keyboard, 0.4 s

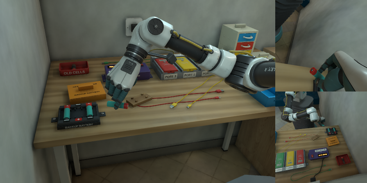R -51 385 590, -33 94 6, -26 -3 -96, 5, tips 15 32 124, 16 59 126, 6 45 62, -10 43 56, -22 42 50. Base. Camera 467, 1 50 87, 100 -2 0

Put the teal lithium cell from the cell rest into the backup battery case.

> a69 f4 w18 k1 e33 j1 x5
